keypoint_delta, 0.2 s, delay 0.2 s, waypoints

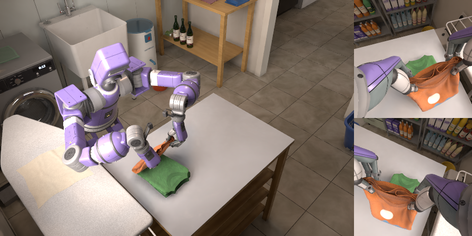R -153 1102 950, -18 81 56, 65 53 -55, 3, tips 14 34 126, 22 51 126, 1 52 126, -11 43 119. L -76 1102 1042, -58 81 9, -65 -52 55, 1, tips 13 -35 125, 21 -49 125, 5 -52 127, -12 -43 120. Base. Camera 2102, -2 67 74, 100 3 0

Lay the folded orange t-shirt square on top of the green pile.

R517513485497496503491492509t506542480i497477489m504488493r499500500 L517512486497498501491494507t507461480i497521489m499513493r500501499 B499500500
